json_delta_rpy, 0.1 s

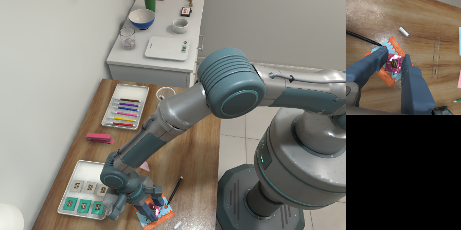R 535 300 43, -38 21 -90, 23 97 13, 37. Camera 438 478 867, 10 -58 -81, -99 -16 0

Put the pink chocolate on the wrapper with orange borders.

{"arm": {"position": {"x": 0.4, "y": -0.2, "z": -5.8}, "grip": 0.37}}
